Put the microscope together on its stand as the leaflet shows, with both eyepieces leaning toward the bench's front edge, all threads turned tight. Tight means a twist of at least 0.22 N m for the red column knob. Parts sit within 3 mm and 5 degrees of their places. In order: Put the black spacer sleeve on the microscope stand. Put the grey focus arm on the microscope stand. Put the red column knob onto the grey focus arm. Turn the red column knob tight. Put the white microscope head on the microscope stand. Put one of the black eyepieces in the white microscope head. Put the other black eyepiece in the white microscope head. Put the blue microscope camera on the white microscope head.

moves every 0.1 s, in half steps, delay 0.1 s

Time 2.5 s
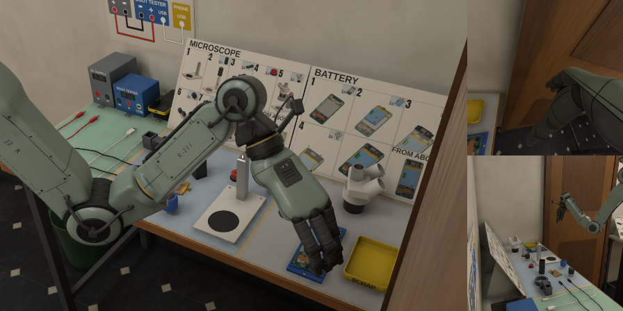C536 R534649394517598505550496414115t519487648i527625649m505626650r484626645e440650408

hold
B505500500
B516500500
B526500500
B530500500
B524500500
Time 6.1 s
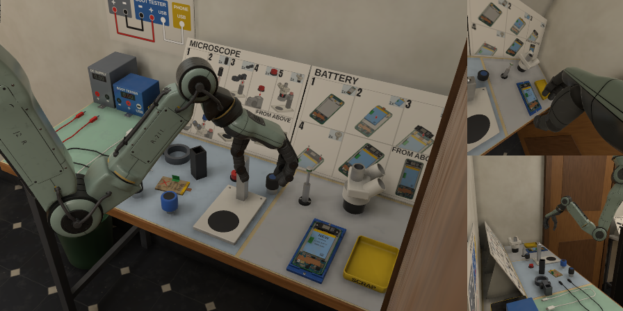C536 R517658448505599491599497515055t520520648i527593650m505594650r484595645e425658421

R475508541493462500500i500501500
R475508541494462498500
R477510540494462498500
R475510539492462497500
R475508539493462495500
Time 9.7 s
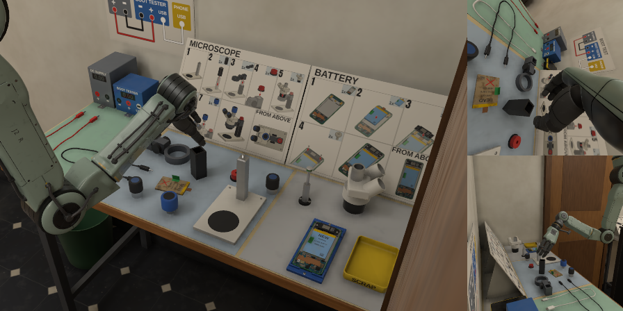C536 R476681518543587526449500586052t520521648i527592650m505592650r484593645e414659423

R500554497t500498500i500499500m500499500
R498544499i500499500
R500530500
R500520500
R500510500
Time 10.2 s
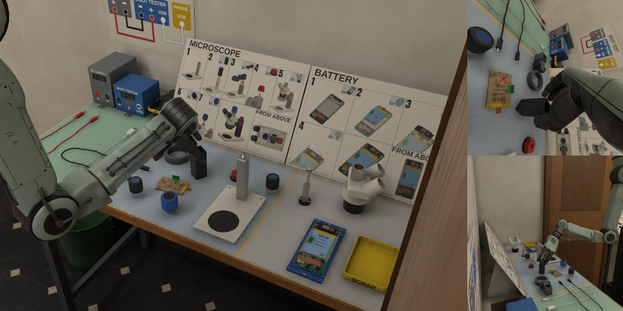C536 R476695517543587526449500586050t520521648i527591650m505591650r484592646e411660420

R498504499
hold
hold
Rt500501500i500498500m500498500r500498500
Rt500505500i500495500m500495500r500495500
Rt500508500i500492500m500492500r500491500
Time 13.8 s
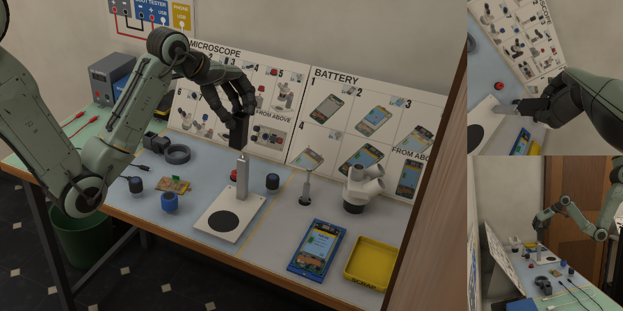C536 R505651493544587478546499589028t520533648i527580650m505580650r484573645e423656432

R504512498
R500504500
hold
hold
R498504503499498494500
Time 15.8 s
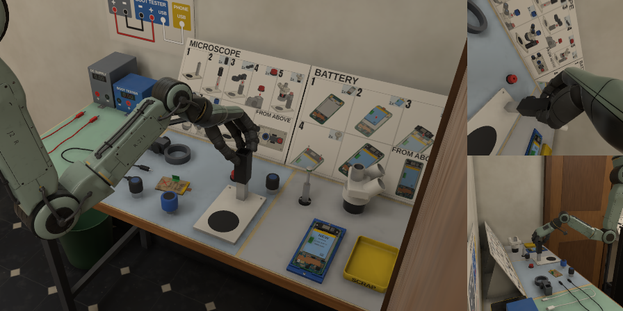C536 R507679492548585478545498589028t519533648i528580650m505580650r484573645e411660420

R500552500
R500538500
R500526500
R500518500
hold
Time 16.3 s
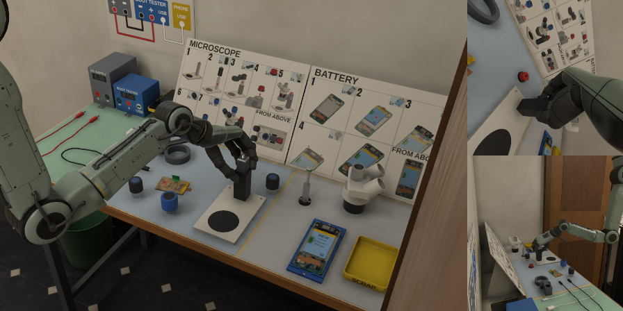C536 R507693492549585478545497589028t519532648i528579650m505580650r484573645e408660417

R500502500
Rt502535487r500500501
hold
Rt501527492i498483495m500489496
R502500501500500500500t500509498i499494499m500496499r500500499
Rt500499500i501500500m500501500
Ri501501500r500501500
Rm500501500r500502500
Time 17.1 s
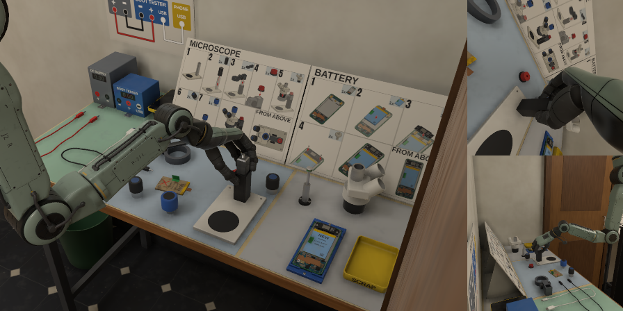C536 R507693492549585478545497589032t520530648i528580650m505581650r484572644e408660417

Rt500500499i500501500m500501500r500503500
R502496501t500498500i500503500m500503500r500505500
R502480501t500494500i500507500m500507500r500511501
R500464500t500490500i499509499m500509499r500514501
R495460504t500490500i499510499m500510499r500514501
R487464511502500501500t500490501i499510500m500510500r500514500
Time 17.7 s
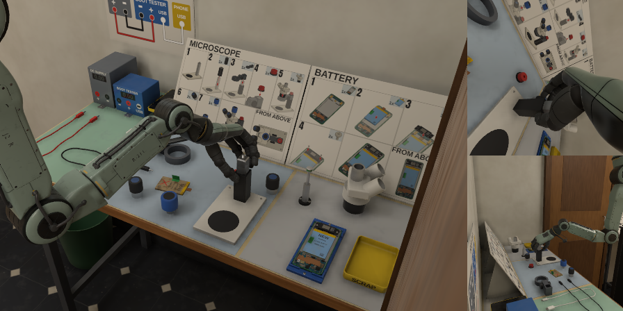C536 R507689492549585478544497590044t520524648i528587650m505588650r484584645e409660418

R466476527504502508500t500491500i500511500m500511500r500513500
R442490547507502515500t500490500i500511500m500511500r500513500
R431502559509502521500i500507500m500507500
R427506564513504529500m500503500
R426508565517504534500
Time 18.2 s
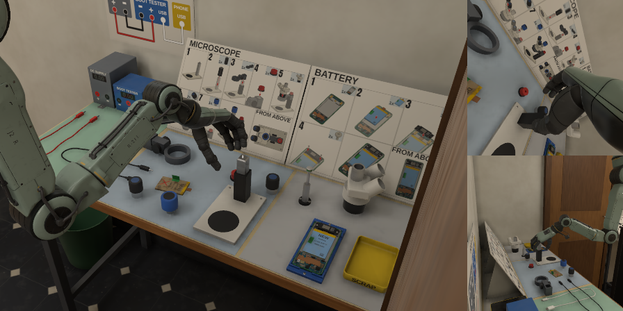C536 R495684502540590483546497589075t519510648i528603650m505604650r484604646e410660421

R430510568516504536500
R430512570516504536500
R430510573517502534500
R433510573518502533500
R433508573520504534500
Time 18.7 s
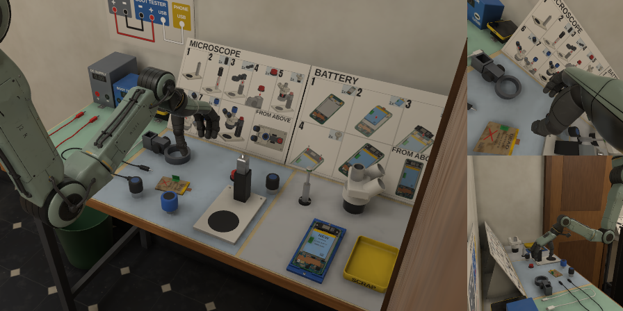C536 R474688522509600496550499587077t519508648i527604650m505604650r484605646e413659428

R432508572518504533500
R434508571518504530500
R439510565514502522500
R445512556510502514500
R461514541
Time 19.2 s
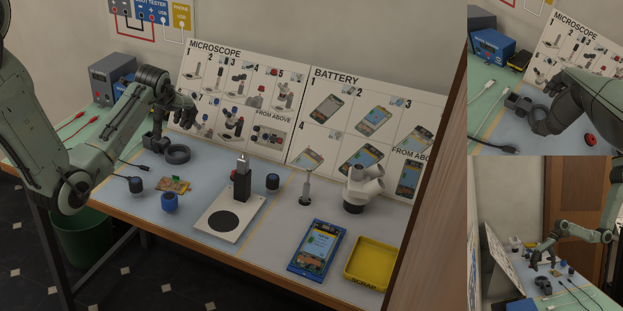C536 R454690543482598511553500585077t519508648i527604650m505604650r484605646e414657434

R477516523503500502500
R490510510
R499504502502500501500
hold
hold
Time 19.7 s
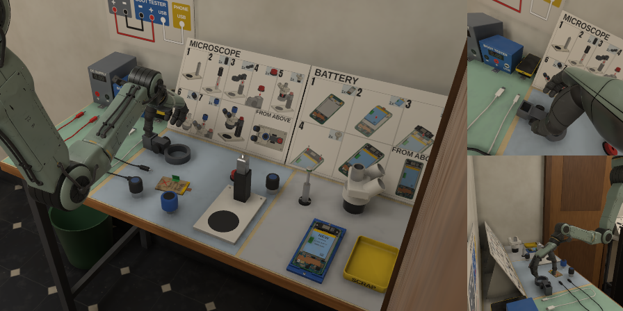C536 R448693549479597514553500585077t520508648i527604650m505604650r484605646e414657436

R498524499t500503500i500498500m500498500r500498500
R498550499t500504500m500499500r500497500
R500558497t500511500i500495500m500497500
R501554498t500501500i500499500m500499500
R500544500m500498500
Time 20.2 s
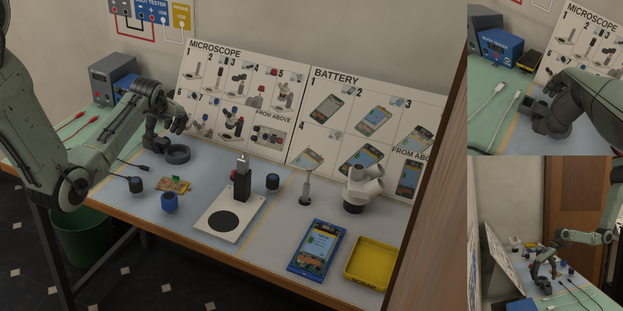C536 R448701549478597514553500585071t520513648i527602650m505603650r484602646e413657435

R500528500i500501500
R500514500
hold
hold
hold
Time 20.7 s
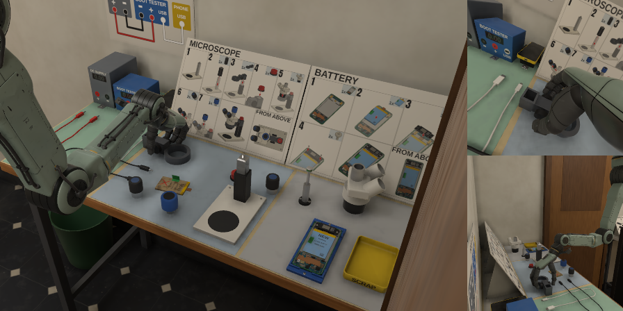C536 R448709549478597514553500585071t519511648i527601650m505601650r484602646e413657434

hold
Rt500503500i500498500m500498500r500498500
Rt500506500i500495500m500495500r500495500
Rt500509500i500491500m500492500r500492500
Rt500511500i500489500m500490500r500490500
Rt500511500i500489500m500489500r500489500
Rt500501500i500499500m500500499r500495500
Rt501515498i500494499m500498499
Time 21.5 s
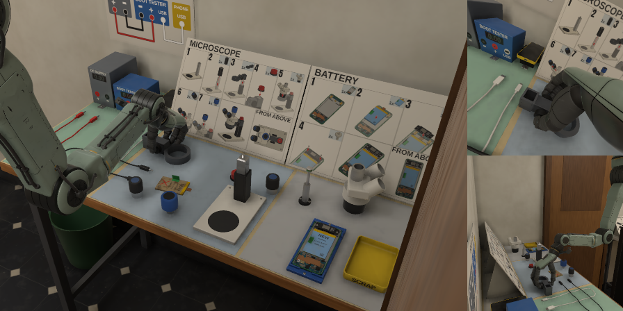C536 R448708549478597514553499585052t519520649i527591650m505591650r484592646e413657434

Rt502530493i500487497m500495498r500496499
R500498500t503538490i499482496m500491498r500495499
R500490500t502535491i499481496
R501480498t502538489i500477495m501487497r500494499
R505466496500502500500m501487497
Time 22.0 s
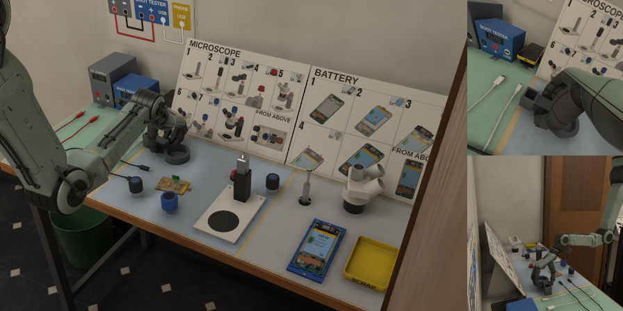C536 R448708549478597514553500585050t520522648i527591650m505591649r484591646e413658434

R510458490500504500500
R521450474500512500500
R533450457500520500500
R540456450500528500500
R542462449500534500500
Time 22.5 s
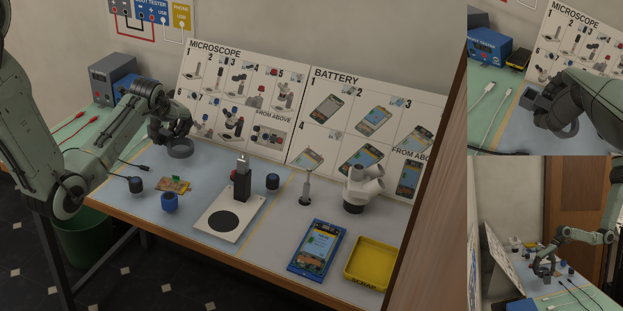C536 R454696542480597517563499578050t520522649i527591650m505591650r484590646e412658431

R539468449500536500500
R538470451499536502500
R538472451497536500500
R539470452498536499500
R539470452498534499500
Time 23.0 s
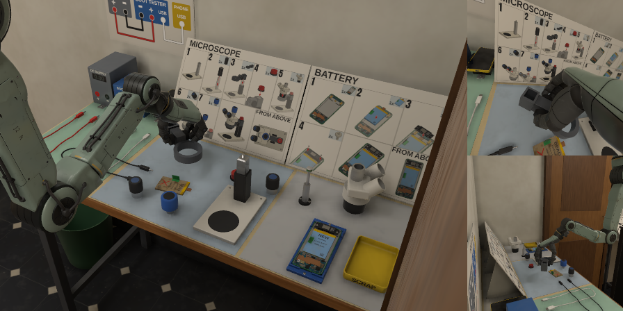C536 R465688528486596523586500552050t520522649i527591650m505591650r484590646e409659424

R538470451498534499500
R537470452498536499500
R537468452498536499500
R538468454498536499500
R538468454499536502500
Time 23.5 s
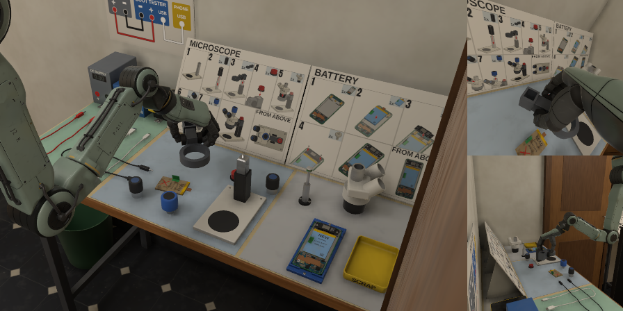C536 R476679515495596526598499520050t520522649i527591650m505591650r484590646e409660422

R537466455499536502500
R537466455498536499500t501538489
R537468455498536499500
R540470455497536500500
R541470453497536500500
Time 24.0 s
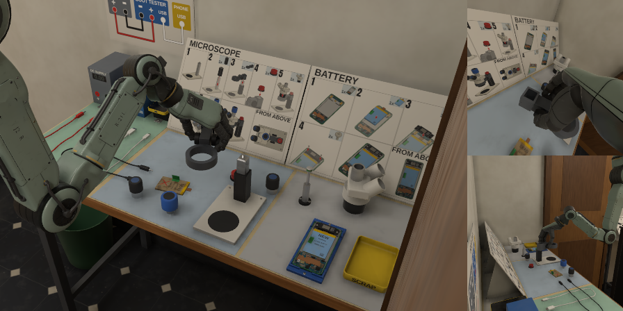C536 R486671502504596527599500485050t520522649i527591650m505591650r484590646e411659424

R543470454498536499500
R547472448498534499500
R552472441498530499500
R548484446497520500500
R540496457497510500500
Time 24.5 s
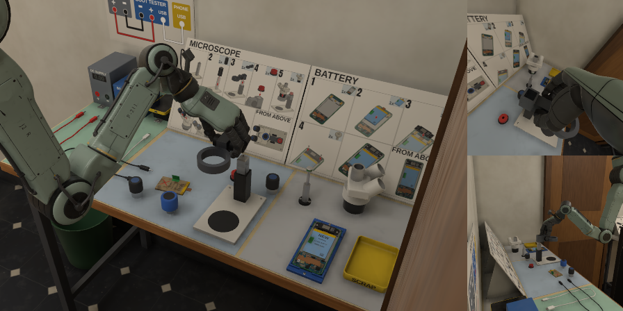C536 R499664487512596524590500456050t520522649i527591650m505591650r484590646e416658429

R527510473498506499500
R512518487
R502512497
R498502499500500500500t500538489
hold
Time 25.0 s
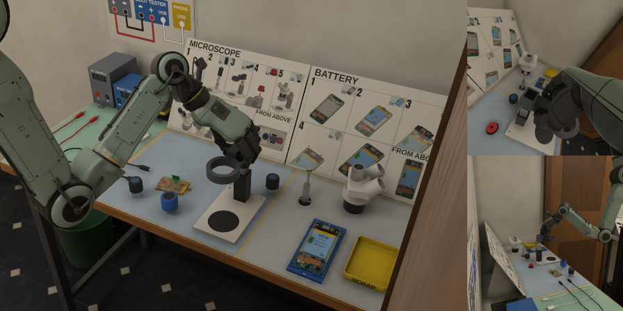C536 R504667482513597523588500453050t520522649i527591650m505591650r484590646e417658427

hold
R501500498497496500500
R500504497497494500500
R498508499
R498512499500498500500
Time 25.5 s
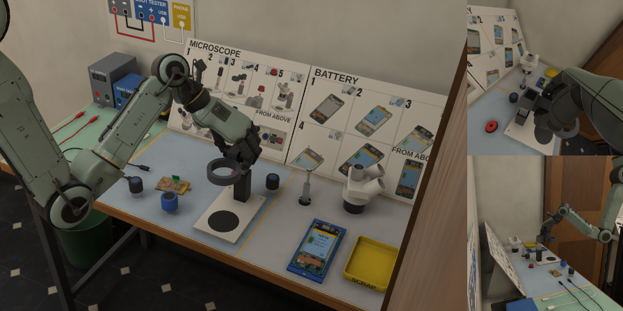C536 R504668482511597522589500455050t520522649i527591650m505591650r484591646e417658427

R498514499
R500514500
R500512500
R498514499
R498522499
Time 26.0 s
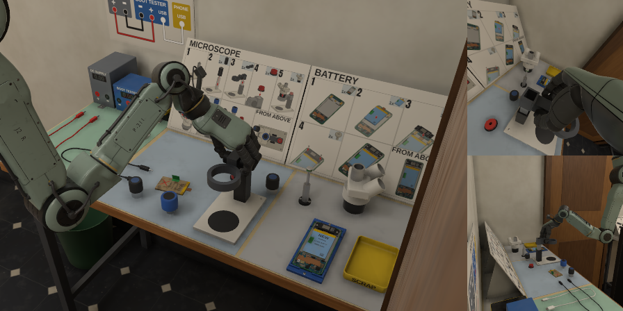C536 R504673482511597523590500456050t520522649i527591650m505591650r484591646e415659425

R498530499
R500534500
R500532500
R498522499
R498514499
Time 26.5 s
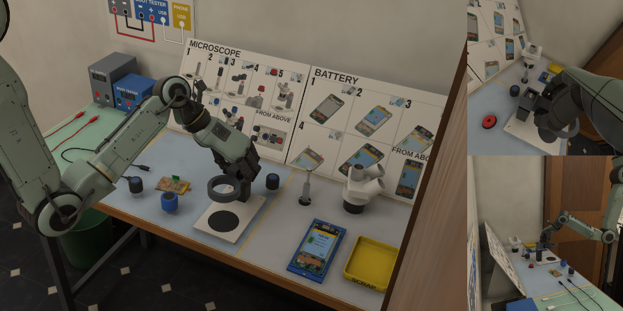C536 R504682482511597522590500456050t520522649i527591650m505591650r484591646e413659422

hold
hold
R501500498t500529493i500483497m500491498r500496499
Rt500510498i500494499m500497499r500499500
R501498498t500499500i500501500m500501500r500501500
hold
